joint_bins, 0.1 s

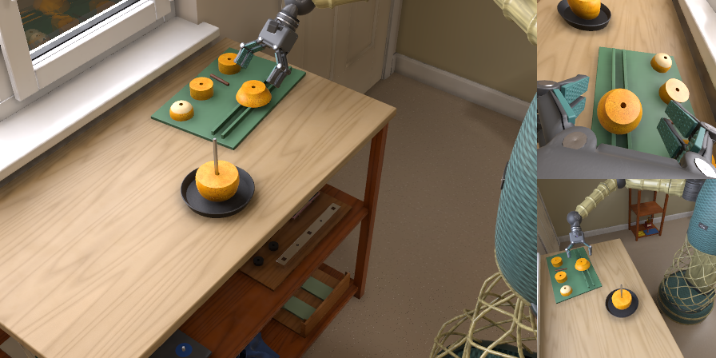R joints 90 60 80 86 129 48 -58, 868 -320 90, 28 66 -70, 92 -39 0, 112. Torso joints 597. Camera 231 1165 1195, 28 -68 -67, -93 -38 0

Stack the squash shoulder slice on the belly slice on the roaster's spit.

126 127 127 128 128 125 127 255 128
